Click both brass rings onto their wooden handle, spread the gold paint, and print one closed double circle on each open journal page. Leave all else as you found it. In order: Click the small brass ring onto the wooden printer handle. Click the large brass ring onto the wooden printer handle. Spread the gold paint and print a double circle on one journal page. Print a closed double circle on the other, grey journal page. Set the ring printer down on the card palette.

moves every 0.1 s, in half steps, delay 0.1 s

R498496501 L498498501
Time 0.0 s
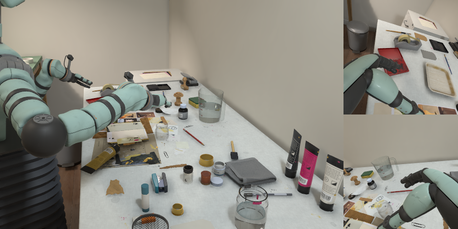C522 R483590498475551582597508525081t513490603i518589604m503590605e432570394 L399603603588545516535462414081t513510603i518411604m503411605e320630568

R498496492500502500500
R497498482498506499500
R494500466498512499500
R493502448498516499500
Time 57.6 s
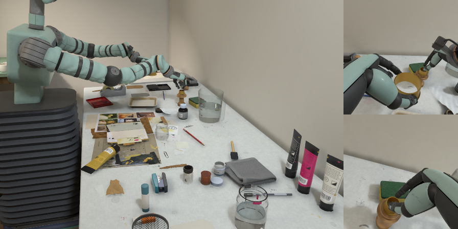C522 R512617639512590541599493487004t513527605i513551606m505536562e432583568 L471600657538564433413500451028t514488604i514434605m505463553e372582716

R499500498t500505500i501494500
R501502498t500505500i501494499
R499502498t500505500
Rt500504499i500496499
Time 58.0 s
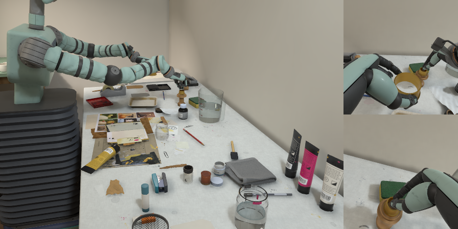C522 R512618639512590542599493487000t513533605i514544606m505536562e432583569 L471600657538564433413500451028t514488604i514434605m505463553e372582716

Rt501514494i502486494m500500498
Rt500505498i501493498m500500497
R499498496t500503499i499495498
Ri498495498m500500497
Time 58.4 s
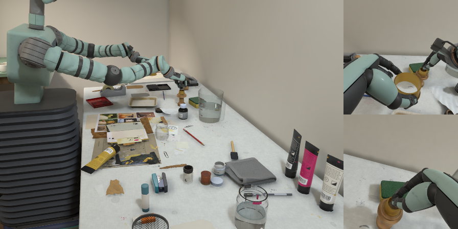C522 R512618639512590541599493487000t512535604i516543606m505536560e432583569 L471600657538564433413500451028t514488604i514434605m505463553e372582716

R497500497i500496499
R495504497t500504499i501500500
R495506497t501505499i501499500m500500501
R498506499t501506498i501496498m500500501
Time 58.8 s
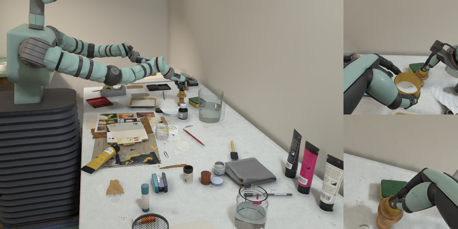C522 R512620639512590542599493487000t512534605i515543606m505536558e432583569 L471600657538564433413500451028t514488604i514434605m505463553e372582716

R498506499i500496498m500501500
R498506499m500500499
R498504499t501504499m500500499
R497502497
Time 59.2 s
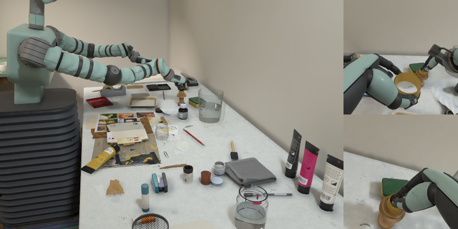C522 R512621640512590541599493487000t512535604i514543605m505537558e432583570 L471600657538564433413500451028t514488604i514434605m505463553e372582716

R495502497498502501500t502519491i504480490
Rt506537475i509463473m500500499
R497498497500500500500t510545461i513457457m500500498
Ri512458457m500500497
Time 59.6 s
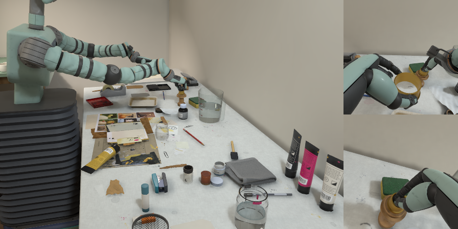C522 R512622640512591541599493486000t508545600i516532600m505537557e431582571 L471600657538564433413500451028t514488604i514434605m505463553e372582716

R497494497t512533469i508471467m500500498
Rt509527479i506476477m500500498
Rt504513493i503489492m500499500
R495494497t500499500i500500499m500499501
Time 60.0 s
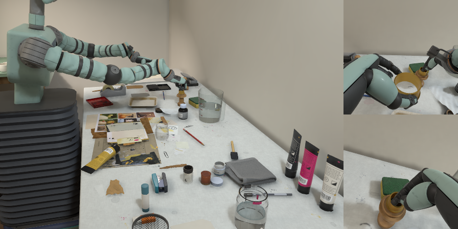C522 R512622640512591541599493486000t509547599i517529599m505538556e431583571 L471600657538564433413500451028t514488604i514434605m505463553e372582716

R497490497t501499500i500500499
R497488497t501499499i500501499
R496486495t503491502i499511503m500500502
R496484495t504482504i497521505m500499503
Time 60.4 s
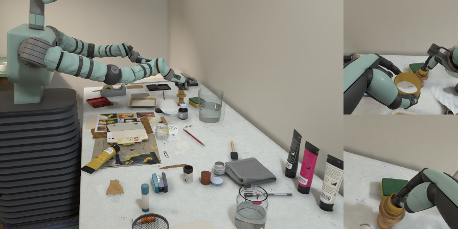C522 R512621640512591541599493486000t507543599i516532599m505537557e432582570 L471600657538564433413500451028t514488604i514434605m505463553e372582716

R496484495501500502500t505475505i497528506m500500504 Lt503479496i501521495
R496484495501500504500t505474504i497529505m500500504
R496486495501500504500t503483502m500500502
R497490497501500504500t501491501i499509501m500500502
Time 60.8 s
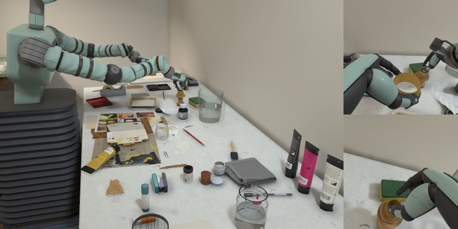C522 R512618639510591541599495486017t512519604i513561605m505537561e432582570 L471600657538564433413500451028t515489604i512434605m505463553e372582716

R499492496501500504500t501496500m500500501
Lt500478496
R496496495501500502500
R496498495501500504500t500499500
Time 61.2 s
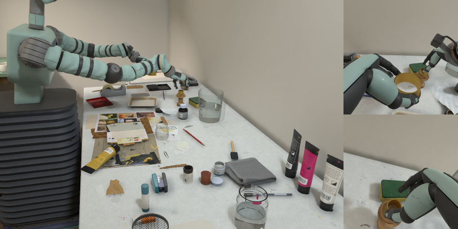C522 R512618639508591542599498486026t513513604i513566606m505537562e432581570 L471600657538564433413500451028t516489604i512434605m505463553e372582716

R496496495501500504500
Lt499478496
R497496497
hold
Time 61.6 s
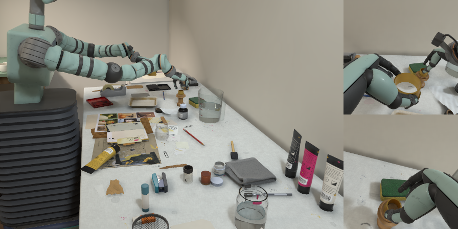C522 R512618639506591542599500486027t513512604i513566606m505537562e432580571 L471600657538564433413500451028t514489604i512434605m505463553e372582716

hold
hold
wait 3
R496496493
hold
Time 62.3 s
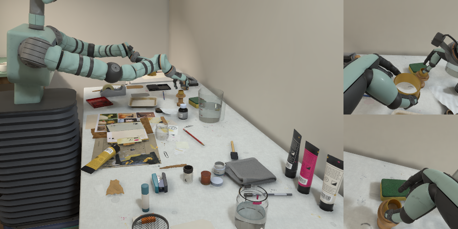C522 R512618639506591542599499486027t513512604i513566606m505537562e432580571 L471600657538564433413500451028t514489604i512434605m505463553e372582716

hold
hold
R493508496t500505500i500494499
R489518497501500502500t500510500i500489499 Lt499478496
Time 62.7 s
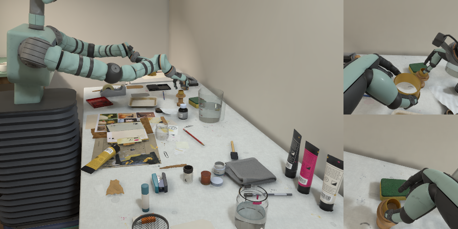C522 R512619639506591542599500486025t513513604i513565606m505537562e432581570 L471600657538564433413500451028t514489604i512434605m505463553e372582716

R491516496t501507499i501493499
R494508495t502524493i503477493m500500498
R495502497t505540480i507462479m500500497
Rt507548468i510454465
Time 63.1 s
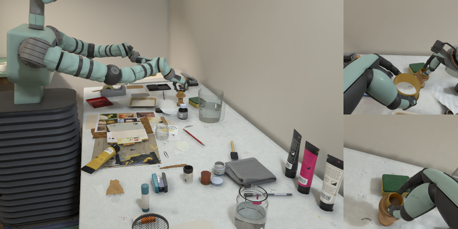C522 R511622639506591542599500486012t513522603i513557605m505537561e432582570 L471600657538564433413500451028t511489604i512434605m505463553e372582716

R497498497m500500497 Lt503478496
Rt507547468i511453464
Rt506544470i511451463m500500497
Rt506540473i512448462
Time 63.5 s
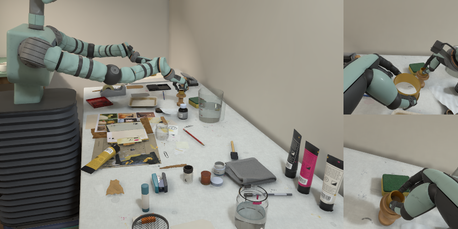C522 R511621639506591542599500486008t514529602i512563604m505537558e432582570 L471600657538564433413500451028t512489604i512434605m505463553e372582716

hold
Rt505537474i513446461m500500498
hold
hold
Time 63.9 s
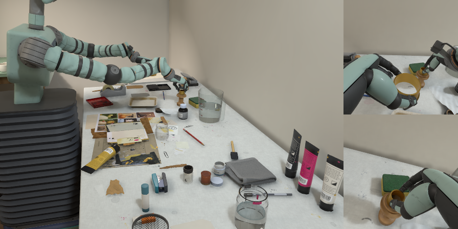C522 R511622639506591542599500486008t515530602i512564604m505537555e432582570 L471600657538564433413500451028t512489604i512434605m505463553e372582716

R494498495499500496500t504537474i513446462m500501498
R493498496498500494500
R491500498500500492500
R489500499499500490500
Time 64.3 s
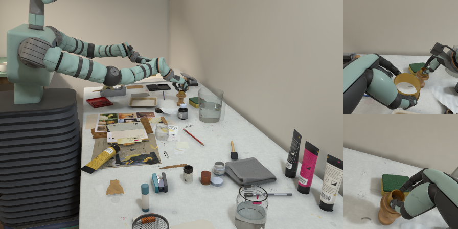C522 R510622639508591541599497486008t515530602i512564604m505538553e432584569 L471600657538564433413500451028t512489604i512434605m505463553e372582716

R491504496498500492500
R493508498498500494500
R495514497
R497518497t503536475i512445461
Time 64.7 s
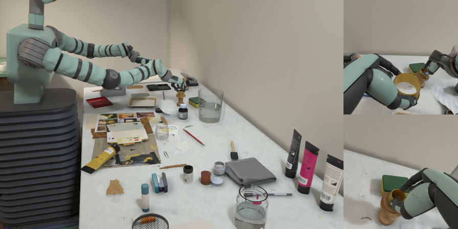C522 R509622639514590540599491486008t515531601i512565603m505538553e431587568 L471600657538564433413500451028t512489604i512434605m505463553e372582716

R499520498500500500500
R501520498t502534477i512444462
R501520498t505537472i512445466
hold
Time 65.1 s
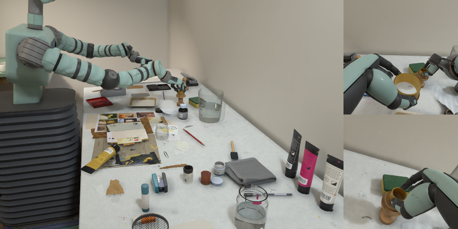C522 R509623639515590541599490487007t516532601i512566603m505538553e430587568 L470600657538564433413500451028t512489604i512434605m505463553e372582715

hold
hold
Rt502534474
hold
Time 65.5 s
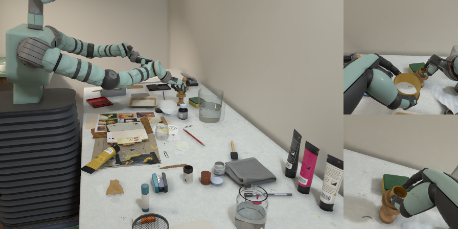C522 R509624639515590541599490487005t519536599i511569603m505538553e430587568 L470600657538564433413500451028t512489604i512434605m505463553e372582715

Rt501532476
hold
R499514496
R499516496500502500500
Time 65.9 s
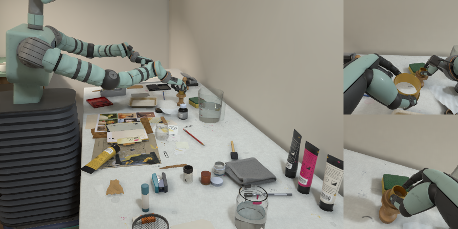C522 R509624639515590541599490487005t521536599i511569603m505538553e430588568 L470600657538564433413500451028t512489604i512434605m505463553e372582715

R496520495
R496522495500500500500e499502498
R499522496498500501500e502500499
R499522496e499500504
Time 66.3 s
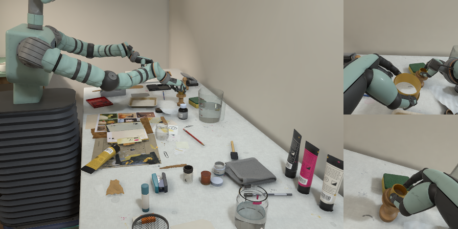C522 R508625639518590541598487487004t522537599i511570603m505538553e430589567 L470599657538564433413500451028t512489604i512434605m505463553e372582715

hold
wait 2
R501518496
R501514496
R503510495
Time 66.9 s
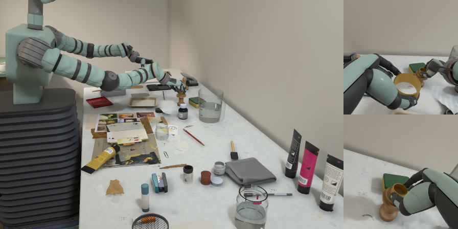C522 R508625639518590540598486486003t523539598i511571602m505538553e430589567 L470600657538564433413500451028t512489604i512434605m505463553e373583715

R503506495500500506500
R501504496
R499500496
R499498498501500504500
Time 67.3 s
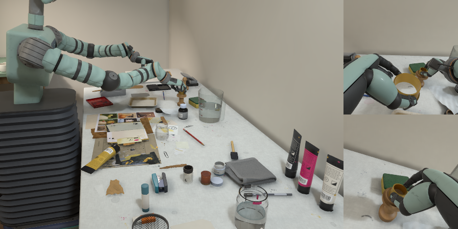C522 R509625639517590540598488487003t523538598i511571602m505538553e430588566 L471600657538564433413500451028t512489604i512434605m505463553e372582716

R499498498501500504500
hold
R497498497
hold
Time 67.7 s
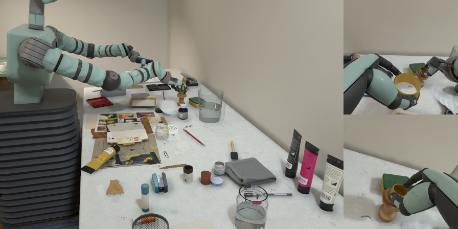C522 R509624639516590540598489487003t522538598i511571603m505538553e431588566 L471600657538564433413500451028t512489604i512434605m505463553e372582716

hold
Rt498528479i512442469
Rt497523485i511446476m500500499
R498498499t496518490i509450483
R498494499t494512494i507457488
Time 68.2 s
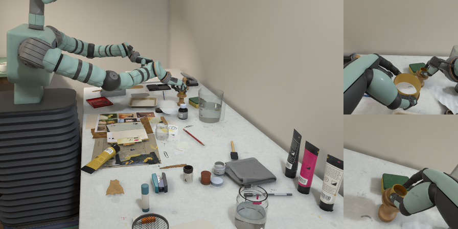C522 R509624639516590540598489487004t522537599i511570603m506538553e431588566 L471600657538564433413500451028t512489604i512434605m505463553e372582716

R498492499t494509496i506465492
R498492499t494511495i504472494
R498492499t496514495i501478495
R498492499t498515495i499481495
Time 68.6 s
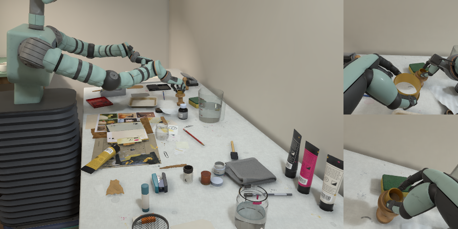C522 R509623639515590540599489486011t518525603i514561605m506538552e431588566 L471600657538564433413500451028t512489604i512434605m505463553e372582716

Rt500514495i502482495
Rt500514496i502483496
Rt500513496i502484496
Rt500514495
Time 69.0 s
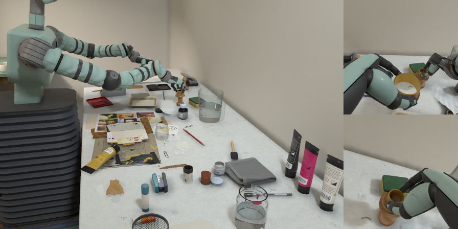C522 R509623639515590540599489486012t518524604i512560605m506538552e431588566 L471600657538564433413500451028t512489604i512434605m505463553e372582716

Rt501516495i502485497
R498498494503500503500t501515495
R500498492506500505500i502486497
R502498491508500506500
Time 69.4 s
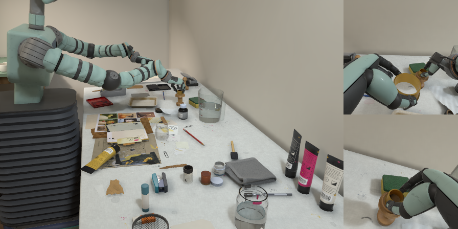C522 R509623639514590542599491486012t519525603i512560606m506538552e431588566 L471600657538564433413500451028t512489604i512434605m505463553e372582716

R502498491507500504500t501515495
R500498494
R499498496501500502500
hold
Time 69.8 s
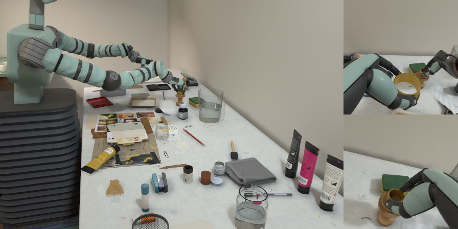C522 R510623638512589545599494486011t521525603i512560606m506538552e431588565 L471600657538564433413500451028t512489604i512434605m505463553e372582716

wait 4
R499500496
hold
Rt500513496
hold
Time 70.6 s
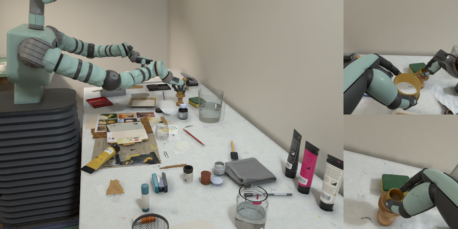C522 R510623638511589545599495486011t522526603i512560606m506538552e431587565 L471600657538564433413500451028t512489604i512434605m505463553e372582716

hold
Rt499514495
Rt499507498i501493499
R497496497t499500500i500500501
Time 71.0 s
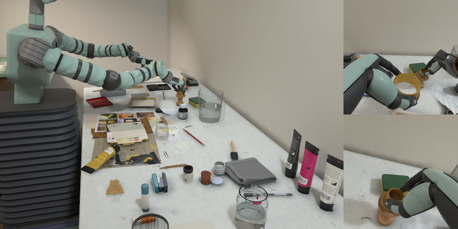C522 R510623638511589545599495486011t522525603i512560606m506538552e431587565 L471600657538564433413500451028t512489604i512434605m505463553e372582716

Rt500499500i500501500
Rt500498500i500501499
Rt500498500i500502499
Rt500498500i500503500
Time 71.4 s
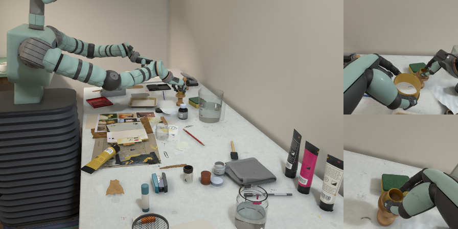C522 R510623638511589545599495486014t522523603i512562606m506538552e431587565 L471600657538564433413500451028t512489604i512434605m505463553e372582716

Rt496490501i500507500m500499504
Rt494485501i501510500m500498506
Rt493481501i501514500m500498506
Rt495480500i501515499m500500505
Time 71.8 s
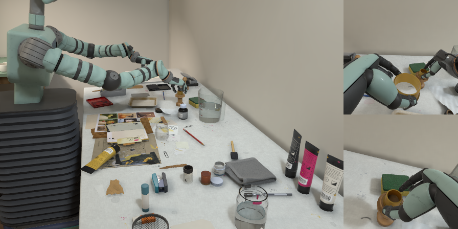C522 R510623638511589545599495486029t518512604i512571606m506536557e431587565 L471600657538564433413500451028t512489604i512434605m505463553e372582716

Rt496482499i500514498m500501504
hold
Rm500500502
hold
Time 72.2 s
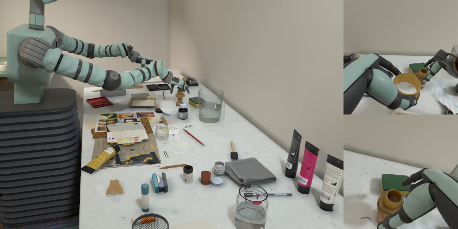C522 R510623638511589545599495486059t513491604i513589604m506536562e431587565 L471600657538564433413500451028t512489604i512434605m505463553e372582716

hold
Ri501501500
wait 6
R497494497
R497488497
R496476495 L503492495
R495462491 L510488493500498500500
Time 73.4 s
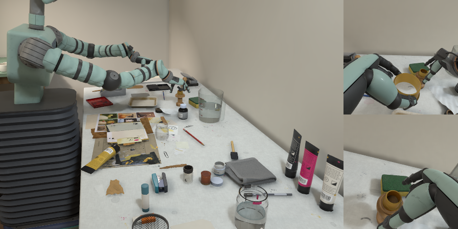C522 R510622638511589545599495486059t513491604i513589604m506536562e431587565 L471600657538564433413500451028t512489604i512434605m505463553e372582716

R490454480504502499500 L523484487500496500500
R484450465506502498500 L539480478500496500500
R476450447508504500500 L554488472500494500500
R467452430513506500500e494536429 L563500467500492500500
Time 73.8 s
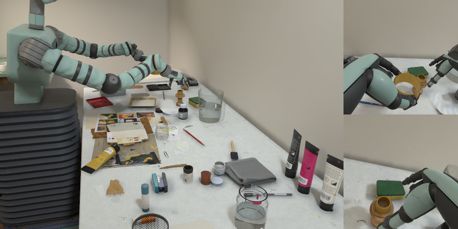C522 R507611631513587548599494484059t513491604i513589604m506536562e432592556 L480597653539564434414499448028t512489604i512434605m505463553e381582710

R459456418516506497500 L567516466500492500500
R458458412516506497500 L568532468500492500500
R457460410516506499500 L568542468502492499500
R455462411516506499500 L566548468501492498500
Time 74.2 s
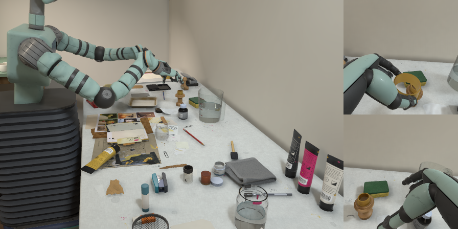C522 R498602612517580558598495478059t513491604i513589604m506536562e427601539 L496604646542564436417499444028t512489604i512434605m505463553e392585696

R455464409516506499500e469526424 L561546472499492498500
R457464409518506499500 L553540474500492500500
R455468409518506497500 L540530480
R455478409516506497500 L528520488499496498500
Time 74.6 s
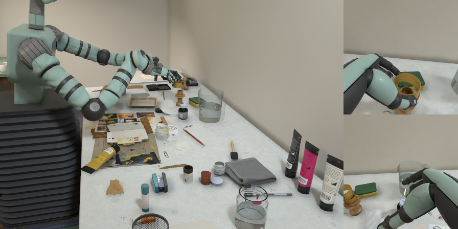C522 R489594592521571567596496473059t513491604i513589604m506536562e419607522 L508613640545564438420498440028t512489604i512434605m505463553e400586682

R455486409516506499500 L515510494
R452492408516506499500
R455496411516506499500
R460498422514506498500
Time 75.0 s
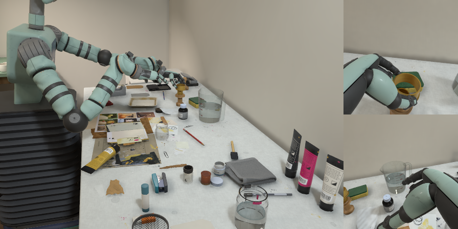C522 R481592575525563573595498469059t513491604i513589604m506536562e408611509 L511615640546564438421499439028t512489604i512434605m505463553e402586679

R470500440510504499500
R480500460508502500500
R487498479
R494498493
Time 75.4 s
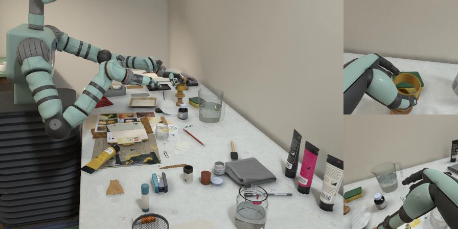C522 R475592563528557577594500466059t513491604i513589604m506536562e396613499 L510615639546564438421499439028t512489604i512434605m505463553e402586679

hold
R498496501
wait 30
Lt503477496
hold
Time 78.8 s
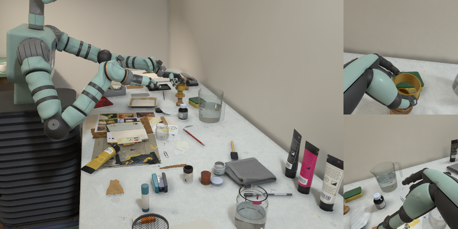C522 R475592562527557577594500466059t513491604i513589604m506536562e395613498 L510615640546564438421499439028t512489604i512434605m505463553e402586679

hold
hold
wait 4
Lt501478496
L495500504
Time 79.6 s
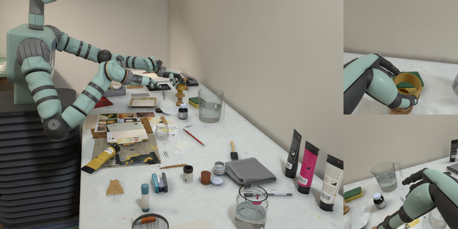C522 R475592562527557577594500466059t513491604i513589604m506536562e395613498 L510615640546564438421499439028t513489605i512434605m505463553e402586679

L493504506499500498500
L493512506
L495516506499500498500
L497518503
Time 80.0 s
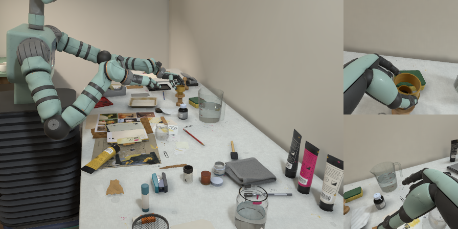C522 R475592562527557577594500466059t513491604i513589604m506536562e395613498 L510618641547563438421499439028t513489605i512434605m505463553e401587679

L496518501
L496516501
L496514501
L496508501
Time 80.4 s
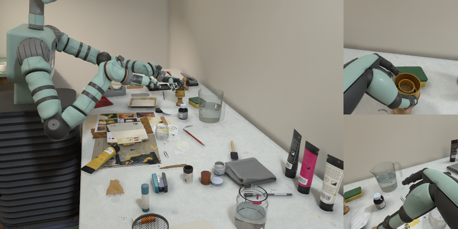C522 R475592562528557577594500466059t513491604i513589604m506536562e395613498 L510622641547563438421500439028t513489605i512434605m505463553e400589678

L496504501
hold
hold
hold
hold
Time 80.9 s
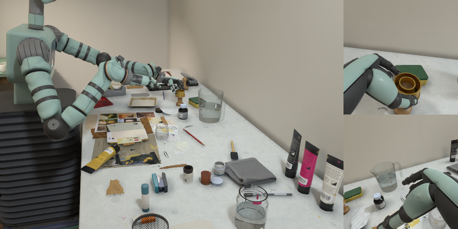C522 R475592562528557577594500466059t513491604i513589604m506536562e395613498 L510623641547563438421500439028t513489605i512434605m505463553e400589677

hold
hold
hold
Lt500478496
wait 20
Lt499478496
hold
hold
hold
hold
hold
hold
hold
hold
hold
hold
hold
hold
hold
hold
hold
hold
L498504501t499483497i502516497
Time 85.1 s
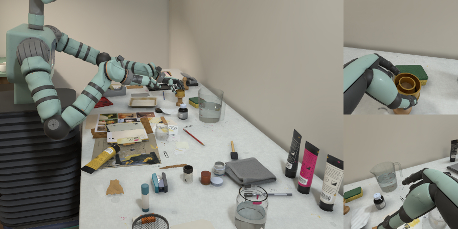C522 R475592562528557577594500466059t513491604i513589604m506536562e395613498 L510623641547563438421500439028t512489605i512434605m505463553e400589677

L498508501t500494500i501505500
L498512499501500498500t500501500i500499500
L498518499503500497500t499500500
L499518498503500497500
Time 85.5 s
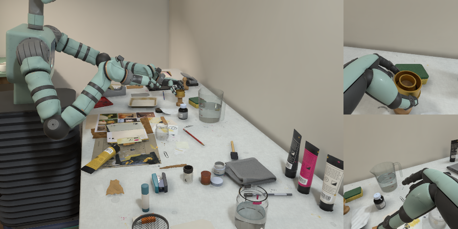C522 R475592562528557577594500466059t513491604i513589604m506536562e395613498 L510625641548562438421501439030t513490605i513432605m505463553e400590677

L498518499t499491499i501508499m500501509
L498516499501500498500t499488499m500501508
L498510501501500498500t500487499i501511499m500500505
Lt499486499i500512499
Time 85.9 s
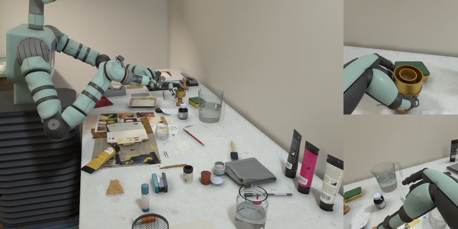C522 R475592562528557577594500466059t513491604i513589604m506536562e395613498 L510628640549562439421504439032t514492605i514431605m505464558e400592675

L498502501t498485499i500513499
L499492502499498502500i500515499m500500501e504490507
L497482503495498506500t499484498i501516498
L497476503t499482498i501517498
